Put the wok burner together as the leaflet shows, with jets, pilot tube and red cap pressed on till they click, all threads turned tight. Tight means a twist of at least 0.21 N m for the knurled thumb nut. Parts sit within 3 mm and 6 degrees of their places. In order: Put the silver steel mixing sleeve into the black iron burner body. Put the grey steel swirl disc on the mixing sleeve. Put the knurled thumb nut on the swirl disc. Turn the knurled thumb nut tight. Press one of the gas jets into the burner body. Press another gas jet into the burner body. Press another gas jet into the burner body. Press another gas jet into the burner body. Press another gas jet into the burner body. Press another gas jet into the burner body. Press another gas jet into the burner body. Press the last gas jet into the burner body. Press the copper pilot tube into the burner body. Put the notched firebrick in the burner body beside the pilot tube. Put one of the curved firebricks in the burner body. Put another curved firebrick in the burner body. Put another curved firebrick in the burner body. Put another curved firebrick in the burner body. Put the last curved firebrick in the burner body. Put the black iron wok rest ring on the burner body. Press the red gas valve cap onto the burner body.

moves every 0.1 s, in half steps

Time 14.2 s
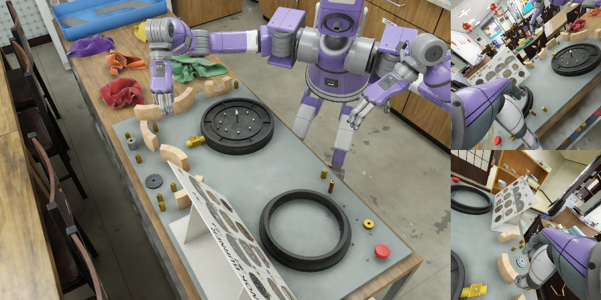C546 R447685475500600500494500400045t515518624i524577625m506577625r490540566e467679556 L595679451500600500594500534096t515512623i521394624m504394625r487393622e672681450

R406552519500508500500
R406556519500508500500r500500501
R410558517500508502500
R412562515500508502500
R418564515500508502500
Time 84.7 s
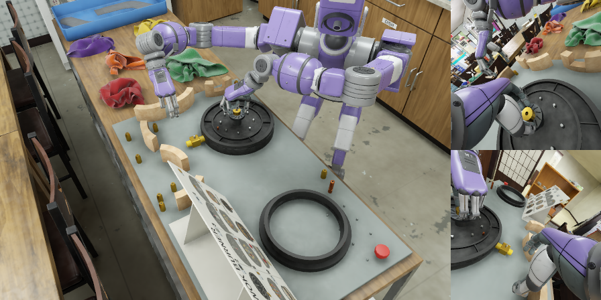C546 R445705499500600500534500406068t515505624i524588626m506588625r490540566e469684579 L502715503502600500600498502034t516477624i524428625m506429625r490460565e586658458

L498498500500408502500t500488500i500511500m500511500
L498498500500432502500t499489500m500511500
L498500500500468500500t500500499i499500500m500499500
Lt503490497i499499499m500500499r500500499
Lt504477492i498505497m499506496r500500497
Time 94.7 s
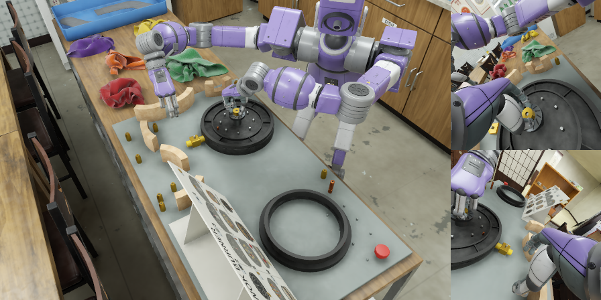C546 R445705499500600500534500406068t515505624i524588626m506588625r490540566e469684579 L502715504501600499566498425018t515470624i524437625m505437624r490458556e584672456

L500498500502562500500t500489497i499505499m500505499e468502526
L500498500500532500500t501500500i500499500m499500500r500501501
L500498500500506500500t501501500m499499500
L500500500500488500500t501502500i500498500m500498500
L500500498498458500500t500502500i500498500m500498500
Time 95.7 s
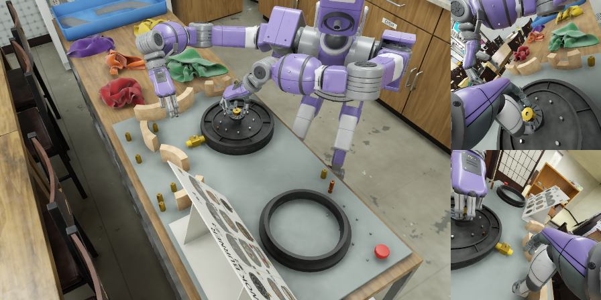C546 R445705499500600500534500406068t515505624i524588626m506588625r490540566e469683579 L502715504502600500598498478034t515477624i524428625m505430625r490460563e587655458

L500500500500416500500t500496500i500503500m501502500r500500504e480526506
L498498500500410500500t500490500i500508500m501508500e468528516
L498496500500416502500t500488500i500511500m501511500
L498498500500448502500t500493500m500507500
L498500500500482500500t502493498i500500499m500499499r500500499
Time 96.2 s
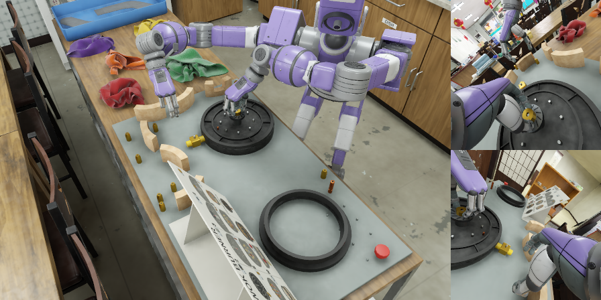C546 R445705499500600500534500406068t515505624i524588626m506588625r490540566e469683579 L501715503501600501592499540022t513473625i524437626m507437626r490460566e581658463

L500502500t504480492i499503497m499504496r500500497
Lt505469487i498509496m499510494
L498500500500504500500i498511496r500500497
L496498500500516500500t505470488i498514496m500513495r500500497
L496498500500534500500
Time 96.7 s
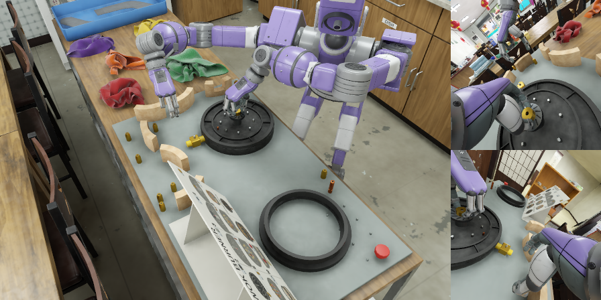C546 R445705499500600500534500406068t515505624i524588626m506588625r490540566e469683579 L502715503501600500594499533019t514470624i523436624m506437624r490460562e581658462

L496498500500558500500r500500497
L498500502500578500500r500499497
L498500502502586500500
L498498504502588500500t504470488r500499497
L498498504502588500500e496546494
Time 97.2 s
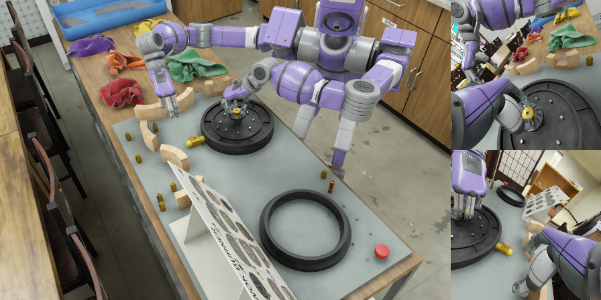C546 R445705499500600500534500406068t515505624i524588626m506588625r490540566e469683579 L501715503501600499592498461019t515470624i524436625m507438624r490459558e586668455

L500500504502588500500e482532508
L500500504500586500500r500499499e472516520
L500498504500580500500t503478493i498510497m499508497e468504528
L502498504502554500500t501494498i500503499m500502499
L502498502502524500500t500501500i500499500m500499500r500501501
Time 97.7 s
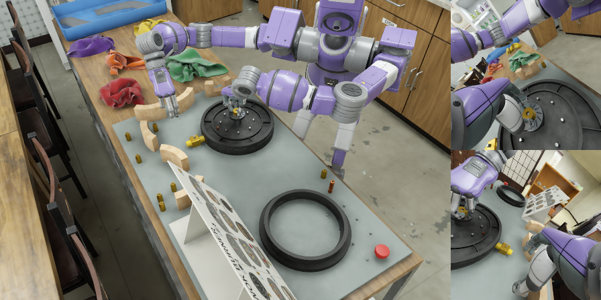C546 R445705499500600500534500406068t515505624i524588626m506588625r490540566e469684579 L501715503500600500550500413020t515472624i524435625m506437624r490458556e580673459

L502500502500502498500t500501500
L502500502498480498500t500501500i500498500m500498500
L500500500498446500500t500501500i500497500m500497500e528460480
L500500500498420500500t500505499i500494500m500494500r500500502
L502498500500412500500t501505500i500496501m500495501r500501505
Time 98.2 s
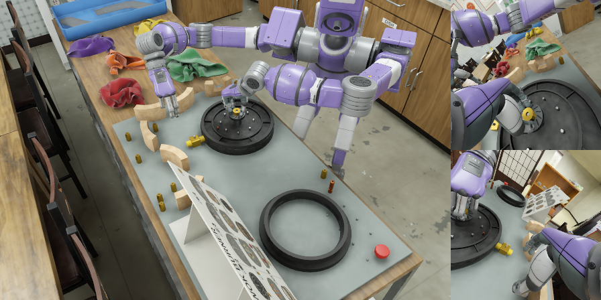C546 R445705499500600500534500406068t515505624i524588626m506588625r490540566e469684578 L501715503502600498582498443030t514476624i524431625m506432624r490459558e585666457

L502500500502416500500t500503500m500496501r500501506e520430506
L502502500502418500500m500498501r500501506e504468508
L500500500500416500500i500501500m500500501r500500505e486514506
L498498500500410502500t500494500i500507499m500506500e474514516
L498498500500408502500t500488500i500512500m500512500
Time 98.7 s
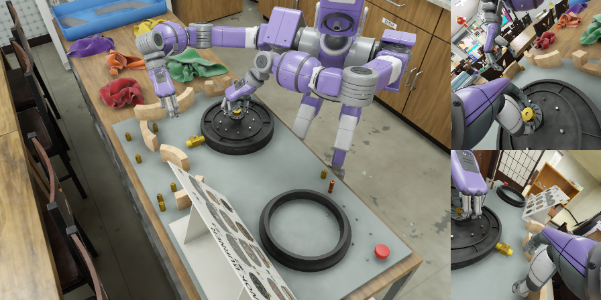C546 R445705499500600500534500406068t515505624i524588626m506588625r490540566e469684578 L502715503501600501598499519028t515475624i524433625m507432625r490460566e585659459

L498498500500430502500i500511500
L498500500498468500500t500494500i499500500m500505500
Lt503492498i499503498m499503498r500500499
Lt505480493i498508496m499508495r500500497
Lt506469487i498515494m499513492
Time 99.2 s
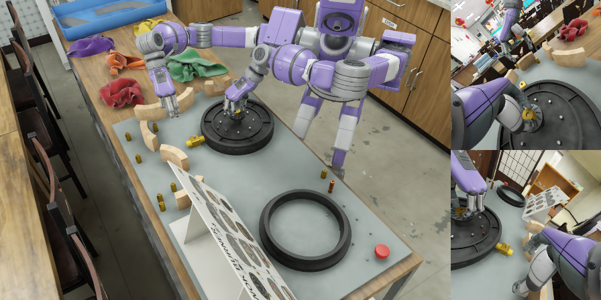C546 R445705499500600500534500406068t515505624i524588626m506588625r490540566e469684578 L501715503501600500591499541019t514472624i524437625m506438625r490460564e580656464

L500500500500510500500t505468486i498515494m499513493r500500497
L500500500502524500500t505468487i498516495m499514494r500500497
L500500500502546500500i497517494
L500500500500568500500r500500497
L500500500500582500500r500499497e524532470
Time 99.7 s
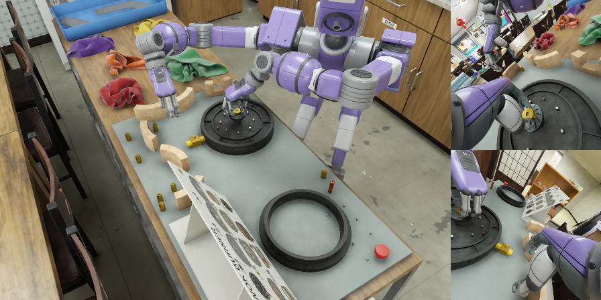C546 R445705499500600500534500406068t515505624i524588626m506588625r490540566e469684579 L502715503501600500600499501018t515470624i523437625m505439625r490460560e585661458

L500500500500586500500
L500500500500588500500i498518494m501513494r500499497
L500500500500588500500e490548498
L500502500500586500500e478528512
L502500502500588500500t503470488i497517494m500512494r500499499e468518524
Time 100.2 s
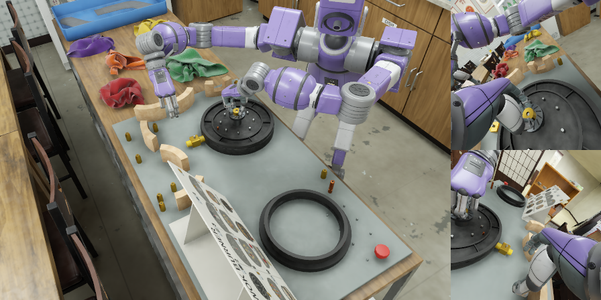C546 R445705499500600500534500406068t515505624i524588626m506588625r490540566e469684579 L501715503501600500570499428018t515470624i524437626m506439625r490458557e584671456

L502500502500568500500t501485496i498508498m500506498
L502500502500540500500t501500500i499500500m500501500r500500501e480504518
L502500500498512500500t500501500i500499500m500499500r500501501
L502500500498492500500t500501500i500498500m500499500
L502502500498464500500t500501500i500498500m500498500
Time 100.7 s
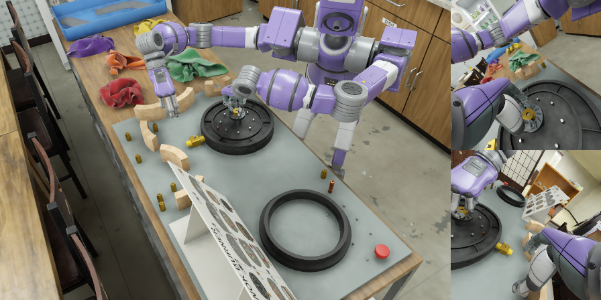C546 R445705499500600500534500406068t515505624i524588626m506588625r490540566e469684578 L501715504501600499554499416023t515473624i524435626m506437625r490459557e580672459

L502502498498432498500t501502500i500497500m500497500e538446478
L502500498500414500500t501506500i500494500m500491500r500501503
L500498500500416502500m500491499r500501506
L500500502500420500500t500503500e510448510
L500500500500420500500m500499500r500500505e496488508
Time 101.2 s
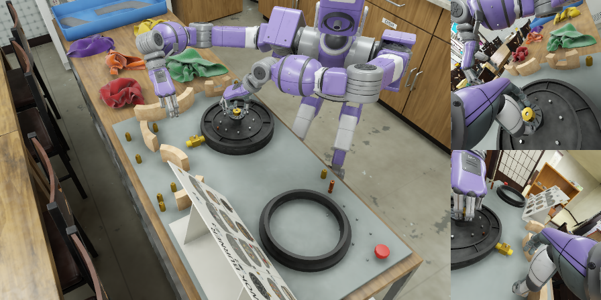C546 R445705499500600500534500406068t515505624i524588626m506588625r490540566e469684578 L502715504502600499597498476036t515479624i524429626m506427625r490460563e587656458

L500500500500418502500t500496500i500504500r500500504e484518506
L500498500500414502500t500490500i500510500m500508501e474520514
L498498500500412500500t500487500i500513500m500512500e462510530
L498500500500442500500i500507500m500512500
L498500500500476500500t500501500i499501499m500506500
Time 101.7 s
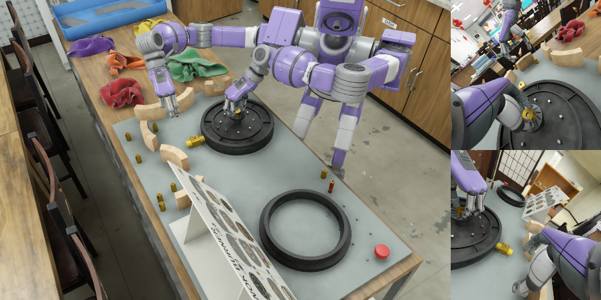C546 R445705499500600500534500406068t515505624i524588626m506588625r490540566e469684578 L501715504501600501592499540021t514472626i525436627m506437626r490460566e581659462

Lt502492498i499507498m500502499
L500502500500500500500t503479493i498513496m500507496r500500497
Lt504472490i498516495m500509495
L500500500500502500500r500500497
L500500500500514500500i497516495m500509496r500500497
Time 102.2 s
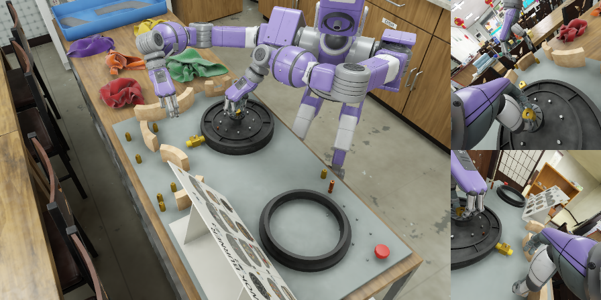C546 R445705499500600500534500406068t515505624i524588626m506588625r490540566e469684578 L502715503501600500592499539018t514471625i525437626m506438625r490460563e580659463

L500500502500530500500r500500497
L500500502500552500500
L500500502500574498500r500500497
L500500502502584498500
L500500502502586500500t505473490i496517494m499511495r500499497e516542478
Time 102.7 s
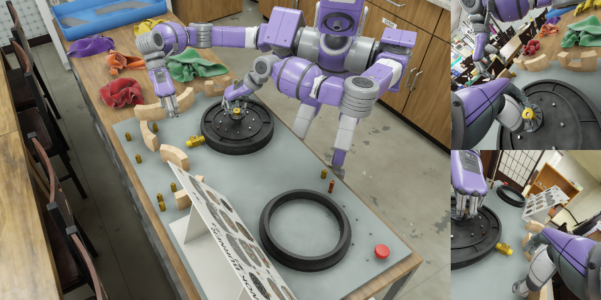C546 R445705499500600500534500406068t515505624i524588626m506588625r490540566e469684579 L501715504502600500598498480018t514470624i526438626m507438625r490460559e586666456

L502500500500588500500t505470488i495518493m499513494e504538490
L502500500500588500500t506467486i495520492m499514493r500499498e488530504
L500502502500588500500t505467486m500515493r500499498e478518516
L502500502500584500500t503473490i497517494m500511495r500499499e466504528
L502500502500560500500t501489497i499507498m500504498
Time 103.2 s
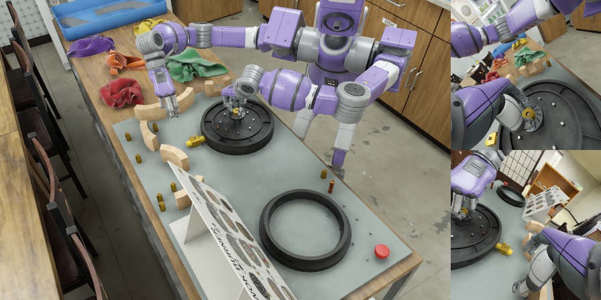C546 R445705499500600500534500406068t515505624i524588626m506588625r490540566e469684578 L501715503501600500555499417018t516470625i525437626m506438625r490458556e582672458

L502500502500532500500t500501500i500499500m500499500r500501501e486502514
L502500502498506500500i500498500m500498500
L502500502498486500500t499501500i499498500m500498500
L502500500498454500500t499501500i499498500m500497500
L500500498498424500500t500504500i499494500m500495500r500500501e540438478
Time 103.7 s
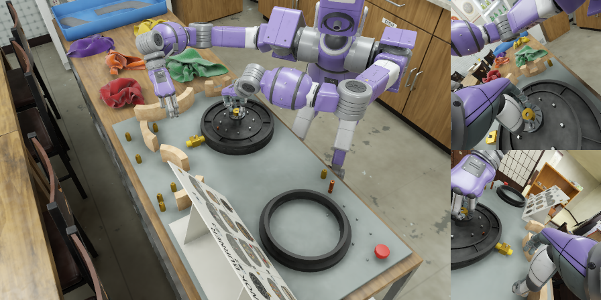C546 R445705499500600500534500406068t515505624i524588626m506588625r490540566e469684578 L501715504502600499568498427024t515473625i524434627m505435625r490459557e583670458

L500500498500416500500t500507499i500492499m501492500r500501505
L502500500500418500500t500505499i500495499m501495500r500501506e522420508
L502500502500420500500t500502500r500501506e510452510
L500500500500418500500r500500504e492496508
L498500500500416502500t500495500i500505500m500504500r500500503e480520508
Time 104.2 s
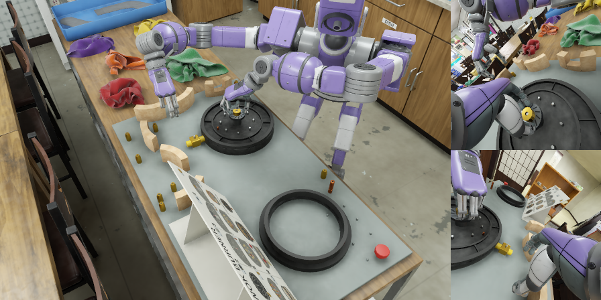C546 R445705499500600500534500406068t515505624i524588626m506588625r490540566e469684578 L502715504502600500600498496035t515478625i524428626m506429625r490460564e587656458

L498498500500412502500t500490500i500510500m500509500e468524518
L498498500500420502500t500487500i500513500m500512500
L500500500500452500500t501494499i499503499m500502499
L500500500t502484495i498505498m500504497r500499498
Lt504473489i497509495m499510494r500500497
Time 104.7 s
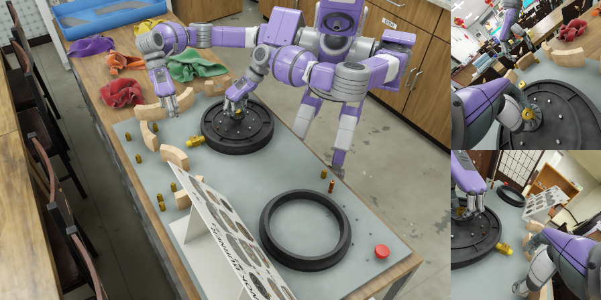C546 R445705499500600500534500406068t515505624i524588626m506588625r490540566e469684578 L502715504501600501591499540021t514471624i524436625m506435625r490460565e580658463

Lt505470487i498513495m499514494
L498498498500504500500t504469488i498515495m499516494r500500497
L498498498500516500500t504470488r500500497
L498498498500534500500
L498500498500560500500m500514494r500499497
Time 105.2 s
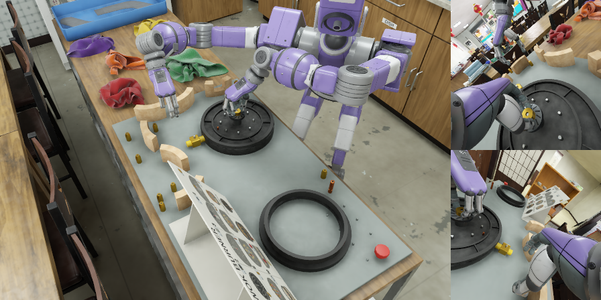C546 R445705499500600500534500406068t515505624i524588626m506588625r490540566e469684578 L502715504502600500597499522019t517470624i524437625m506437625r490460560e582660461

L498500498502580500500
L498500500502586500500
L498500500500588500500t499469487m499512495r500499498
L500500500500586500500e496536496
L500500502502586500500e486520508
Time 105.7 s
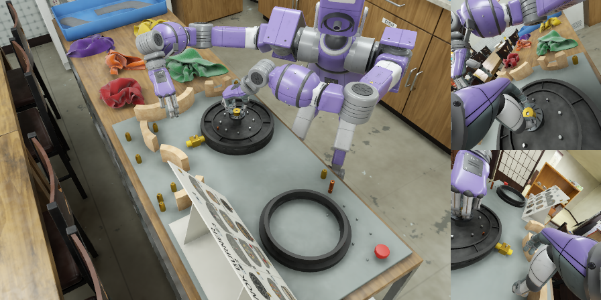C546 R445705499500600500534500406068t515505624i524588626m506588625r490540566e469684578 L501715503502600499584498446018t521470624i523436625m505439624r490458557e586671455

L500500502502590500500t494469487i498516494r500499498e474514520
L500500504500580502500t495480493i499511497m501507497r500499499e466506528
L504498506500552502500t500496499i500504499m501500500r500500501
L504498506500526500500t501502500i500501500m500497501r500501501
L506500506500510498500t500502500i500500499m500496500
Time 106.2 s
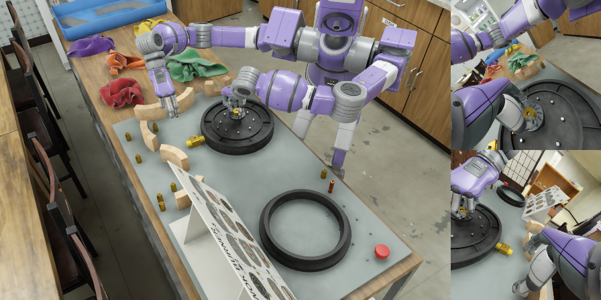C546 R445705499500600500534500406068t515505624i524588626m506588625r490540566e469684578 L501715503500600500549500413021t521472624i523434626m505439625r490458557e580673459

L504500502498498498500t500502500i500499500m500496500
L502500500498494500500t500502500i500498500m500497500
L502500500498494500500t498506500i500495500m500493500r500501502
L502500500500494500500t496505500m501493501r500501505
L500500500500484500500t495504500r500501505e512484492
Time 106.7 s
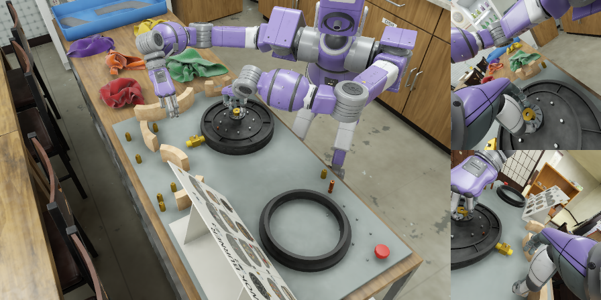C546 R445705499500600500534500406068t515505624i524588626m506588625r490540566e469684579 L502715504501600500554499416033t519477624i523429625m506430625r490459560e581673459

L498502498498450500500t496501500i501499500r500501506
L500500498498420500500
L502498500500414500500r500500503e530418498
L502500502502420500500t499500500r500500502e516426512
L500502502502420500500e502464512
